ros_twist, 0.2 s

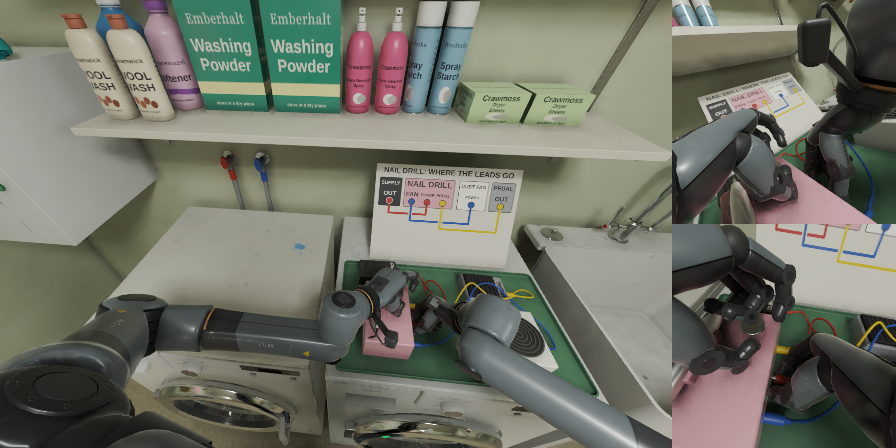R 476 -66 28, -23 42 -88, 96 -1 -26, 7, tips 21 32 124, 25 66 125, 6 44 75, -13 41 67. L 504 -29 98, 34 -46 -82, -87 18 -46, 15, tips 17 -24 106, 26 -68 109, 6 -44 75, -13 -41 66. Base. Camera 128 27 629, 71 23 -66, 31 -95 0

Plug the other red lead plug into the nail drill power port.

right_twist: {linear: {x: 0.001, y: -0.011, z: -0.001}, angular: {x: 0.00, y: 0.00, z: 0.00}}
right_gripper: {position: 0.007}
right_thumb: {thumb_x: 0.000, thumb_y: 0.000, thumb_z: 0.000}
right_index: {index_x: 0.000, index_y: 0.000, index_z: 0.000}
right_middle: {middle_x: 0.000, middle_y: 0.000, middle_z: 0.000}
right_ring: {ring_x: 0.000, ring_y: 0.000, ring_z: 0.000}
left_twist: {linear: {x: 0.000, y: 0.000, z: 0.000}, angular: {x: 0.00, y: 0.00, z: 0.00}}
left_gripper: {position: 0.023}
left_thumb: {thumb_x: 0.000, thumb_y: 0.000, thumb_z: 0.000}
left_index: {index_x: 0.000, index_y: 0.000, index_z: 0.000}
left_middle: {middle_x: 0.000, middle_y: 0.000, middle_z: 0.000}
left_ring: {ring_x: 0.000, ring_y: 0.000, ring_z: 0.000}
cmd_vel: {linear: {x: 0.000, y: 0.000}, angular: {z: 0.00}}
